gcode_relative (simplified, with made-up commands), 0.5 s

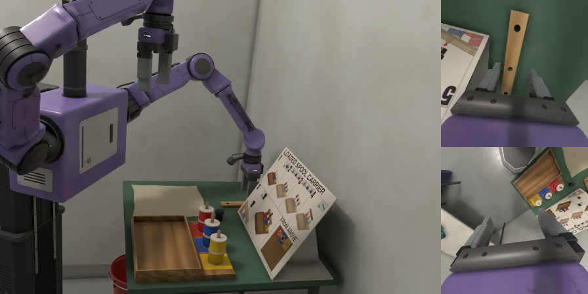R 338 -117 1355, 0 0 -100, 0 100 0, 94. L 471 503 857, 0 0 -100, -52 85 0, 58. Base. Camera 769 -1071 1569, -25 91 -32, 95 29 10

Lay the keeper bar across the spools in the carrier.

T2 G91 G1 X0.4 Y-0.2 Z-32.8
